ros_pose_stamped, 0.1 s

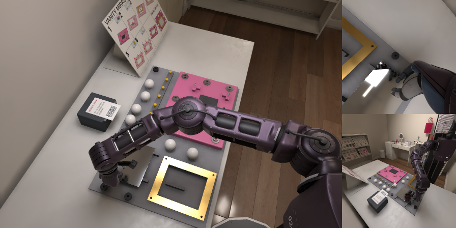R 556 -268 65, -27 -62 -74, 31 67 -68, 6, tips 13 26 104, 13 53 105, 5 37 63, -8 34 56, -18 33 50. Base. Camera 441 109 943, -6 -57 -82, -100 4 4
pose: {position: {x: 0.5562, y: -0.2685, z: 0.0646}, orientation: {x: -0.196, y: -0.911, z: 0.356, w: 0.069}}
gripper: {position: 0.0062}
thumb: {thumb_x: 0.0129, thumb_y: 0.0259, thumb_z: 0.1043}
index: {index_x: 0.0134, index_y: 0.0527, index_z: 0.1052}
middle: {middle_x: 0.0052, middle_y: 0.0368, middle_z: 0.0629}
ring: {ring_x: -0.0083, ring_y: 0.0337, ring_z: 0.0557}
little: {little_x: -0.0182, little_y: 0.0331, little_z: 0.0496}
base: {forward: 0.0000, left: 0.0000, turn_left: 0.000}

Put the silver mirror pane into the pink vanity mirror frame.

pose: {position: {x: 0.5622, y: -0.2506, z: 0.0652}, orientation: {x: -0.177, y: -0.886, z: 0.422, w: 0.080}}
thumb: {thumb_x: 0.0127, thumb_y: 0.0266, thumb_z: 0.1037}
index: {index_x: 0.0133, index_y: 0.0530, index_z: 0.1053}
middle: {middle_x: 0.0052, middle_y: 0.0367, middle_z: 0.0629}
ring: {ring_x: -0.0084, ring_y: 0.0338, ring_z: 0.0561}
little: {little_x: -0.0180, little_y: 0.0331, little_z: 0.0495}
base: {forward: -0.0001, left: -0.0001, turn_left: 0.000}
